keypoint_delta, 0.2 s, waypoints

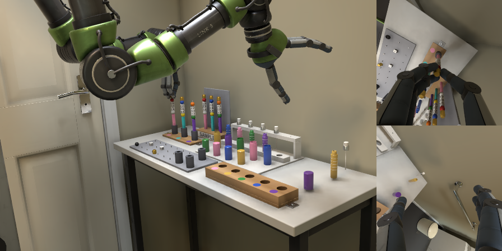R 266 116 927, 78 58 26, 61 -79 -5, 126, tips 0 -75 146, 12 74 147, -12 74 147. L -81 245 1554, 0 100 0, 49 0 87, 0, tips 0 9 145, 12 -11 147, -12 -6 146. Base. Camera 416, -2 24 97, 100 7 0

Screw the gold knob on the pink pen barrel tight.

R500500500i500500500m500500500 L498500500497500501506500498i500500500 B500500500
